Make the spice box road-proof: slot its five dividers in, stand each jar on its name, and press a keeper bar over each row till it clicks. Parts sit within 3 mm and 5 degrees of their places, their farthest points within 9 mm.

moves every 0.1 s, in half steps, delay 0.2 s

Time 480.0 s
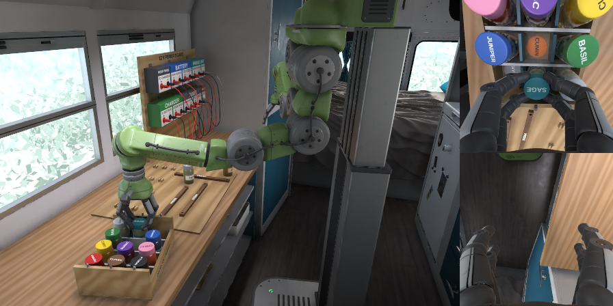C522 R560619658500600500401500512126t518426647i518574647m482574647r482426647e562583586 L431639455500600500400500507019t519518645i518483646m482484646r482517646e508582458

L503502497t499489496i501518493m501518493r501481492
Lt500496499i501506498m501506498r501493498
Lt500501500i500499500m500499500r500501500
Li500499500m500499500r500501500
Lt500501500i500499500m500499500r500501500
Lt500502500i500498500m500498500r500502500
Lt500505500i500494500m500494500r500506500
Lt500507500i500493500m500492500r500507500
Lt499506501r500506500
Lt499502501i500498501m500497501r500505500
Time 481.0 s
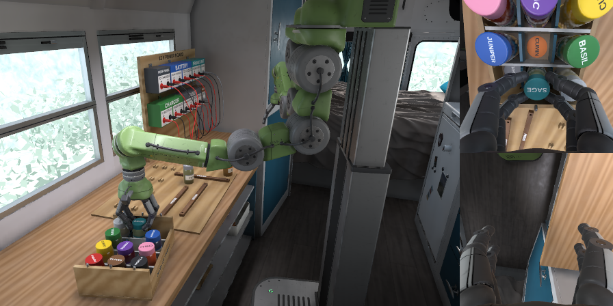C522 R560619658500600500401500512126t518426647i518574647m482574647r482426647e562583586 L431640455500600500400500507028t519523646i518478646m482479646r482522646e508582458

L501496498
L501482498t500499500
L503466503r500499500
L505456518
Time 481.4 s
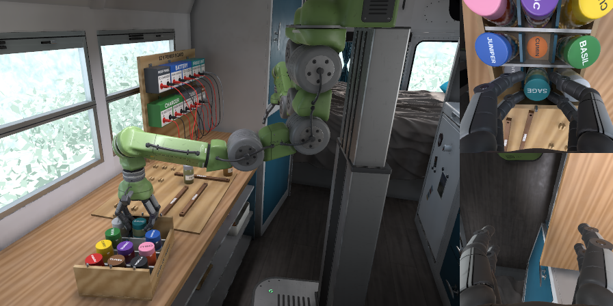C522 R560619658500600500401500512126t518426647i518574647m482574647r482426647e562583586 L431639455500600500400500507036t518526647i518474647m482474647r482528646e508582458

L510452538r500498500
L516456567
L520466589
L522478599
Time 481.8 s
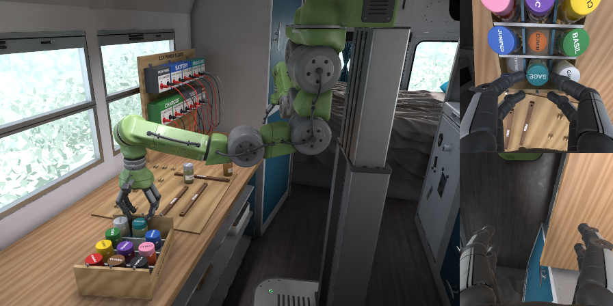C522 R560619658500600500401500512126t518426647i518574647m482574647r482426647e562583586 L432630461500600500400500507035t518526646i518475647m482474647r482526646e509578461

L522484599
L524490600
L522492599
L522494599
